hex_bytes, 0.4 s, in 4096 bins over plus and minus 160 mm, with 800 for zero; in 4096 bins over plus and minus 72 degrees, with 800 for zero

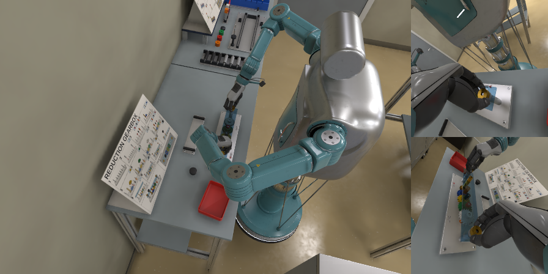R 191 1076 922, 1 100 0, -72 1 -69, 19, tips 13 30 125, 21 64 126, 4 63 125. L 126 1078 651, 0 100 0, -84 0 -54, 19, tips 16 -29 124, 22 -64 126, 5 -61 125. Base. Camera 1180, 4 82 56, 100 -5 0

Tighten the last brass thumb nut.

7F980A7F67FB804C9DF458008008008008008008008008007F97FE8018027F3C90F55800800800800800800800800800800800800
